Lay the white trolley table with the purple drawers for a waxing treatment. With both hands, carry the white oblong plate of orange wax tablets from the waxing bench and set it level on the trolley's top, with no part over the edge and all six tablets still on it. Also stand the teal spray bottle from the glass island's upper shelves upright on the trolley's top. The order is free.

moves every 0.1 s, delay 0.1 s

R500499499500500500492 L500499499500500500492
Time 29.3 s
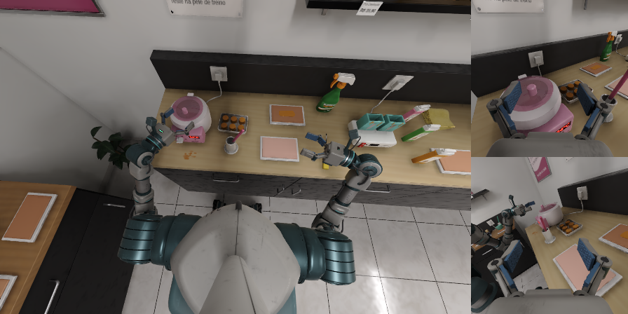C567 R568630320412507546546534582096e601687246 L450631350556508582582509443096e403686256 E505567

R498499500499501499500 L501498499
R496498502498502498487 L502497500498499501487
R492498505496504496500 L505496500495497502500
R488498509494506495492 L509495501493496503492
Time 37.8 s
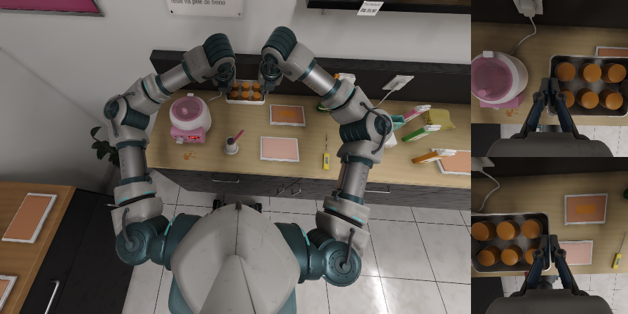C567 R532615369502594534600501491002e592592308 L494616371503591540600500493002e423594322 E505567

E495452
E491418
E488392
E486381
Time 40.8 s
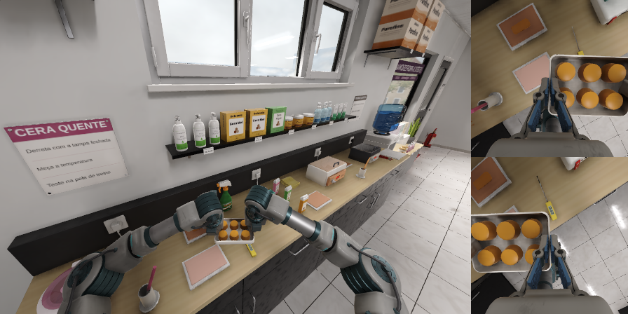C525 R520628362499594534600501500002e583606308 L481630361499591541600500502002e413608305 E500525

B500498492
B499497485
B498495477
B497493470
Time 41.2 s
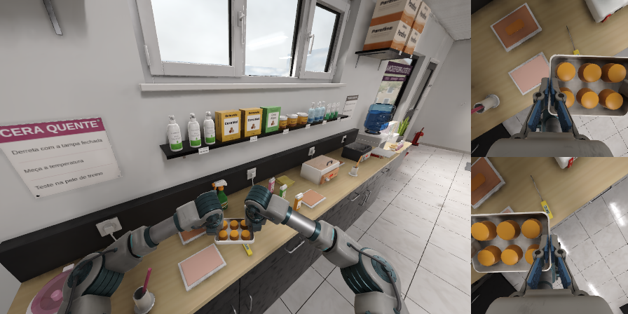C525 R521629362500594533600500500002e586606307 L482630360500591540600499502002e417608305 E500525

B496492463
B495491455
B494490449
B493489443
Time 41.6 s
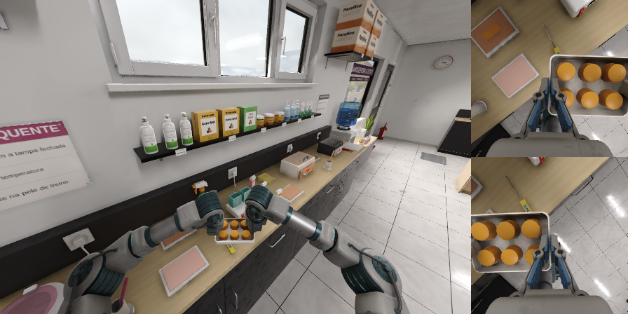C525 R521629362499594534600501500002e586606307 L483630360499591540600500502002e416608305 E500525

B493488438
B493487433
B492485428
B491485425
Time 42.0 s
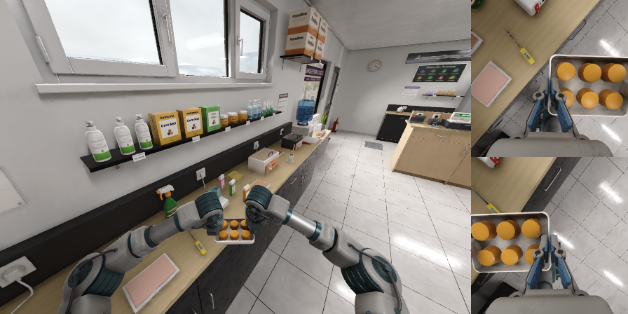C525 R521628362499594534600501500002e582606310 L482630360499591540600500502002e413608303 E500525

B491484422
B491484420
B490484418
B490484418
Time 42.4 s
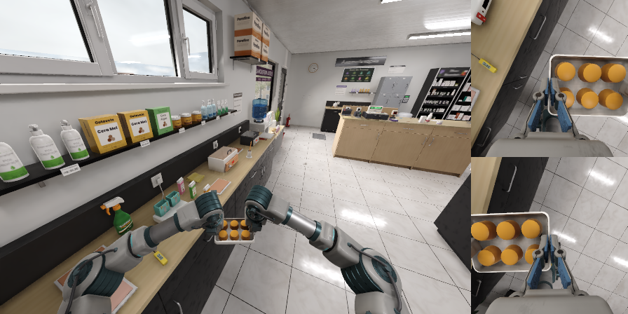C525 R520629362499594534600501500002e581606310 L482630360499591540600500502002e412608302 E500525

B490483418
B490484418
B491484420
B491484421
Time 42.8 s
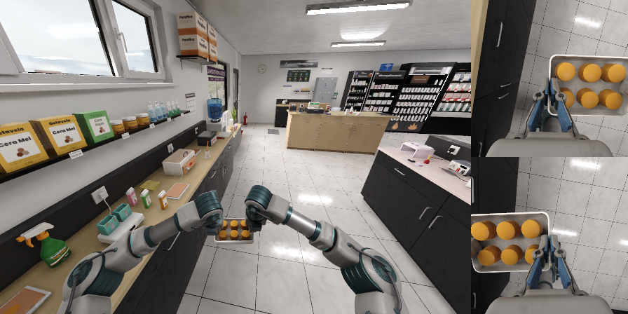C525 R520629362499594534600501500002e581606310 L482630360499591540600500502002e411608302 E500525

B491485424
B491486427
B492486431
B493487437
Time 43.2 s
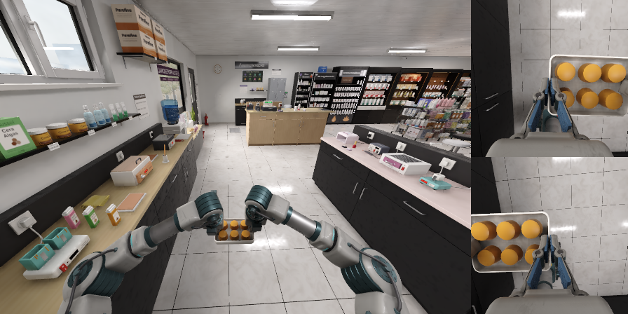C525 R520628362499594534600501500002e584606307 L482630360499591540600500502002e415608305 E500525

B493488442
B494490447
B495491454
B496492460
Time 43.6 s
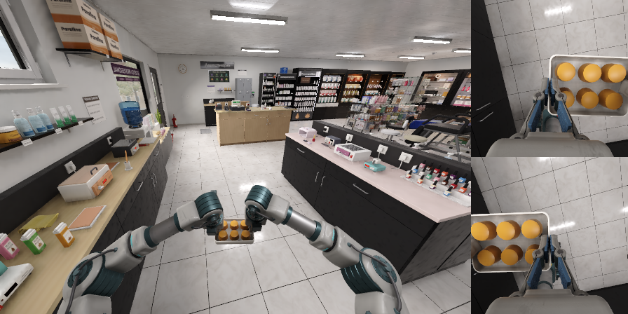C525 R520628362499594534600501500002e582606309 L482630360499591540600500502002e412608304 E500525

B496493467
B497495474
B498496481
B499498489
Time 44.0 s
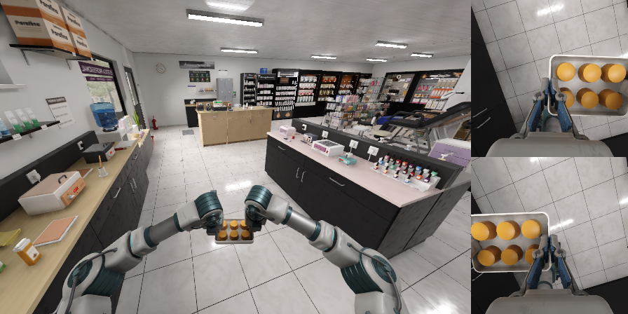C525 R520628362499594534600501500002e583606308 L482630360499591541600500502002e414608304 E500525

B500499495
B501499494
B502498488
B503496480
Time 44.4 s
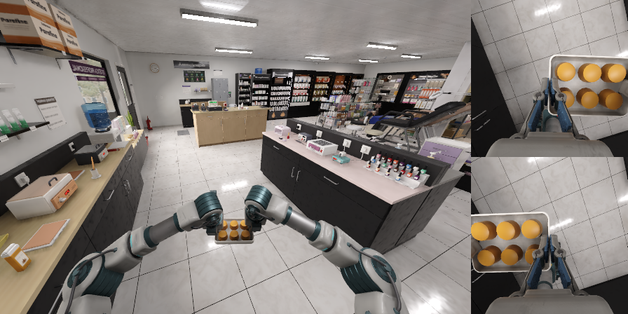C525 R520628362499594534600501500002e584606308 L482630361499591541600500502002e415608304 E500525

B504494471
B505492463
B507491456
B508489450
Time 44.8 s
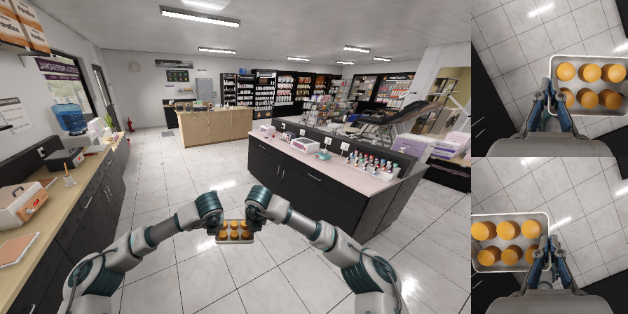C525 R521628362499594534600501500002e586606307 L483630361500591541600500502002e417608305 E500525

B508488443
B509488437
B510487431
B510485428
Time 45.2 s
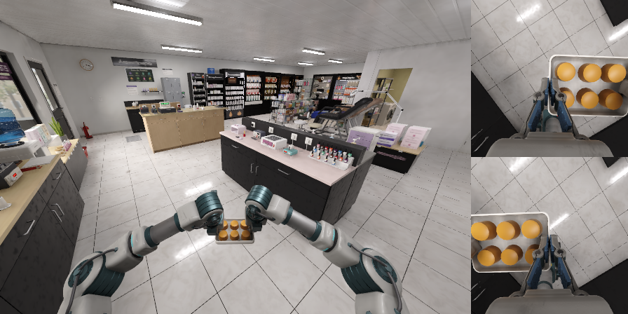C525 R521628362499594534600501500002e583606309 L482630360499591540600500502002e413608302 E500525

B510484425
B511484421
B511483419
B511483418
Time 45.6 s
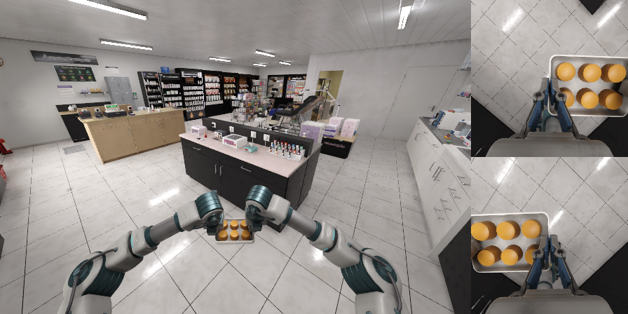C525 R521628362499594534600501500002e582606309 L482630360499591540600500502002e413608301 E500525

B511483418
B512483417
B512483419
B511484422
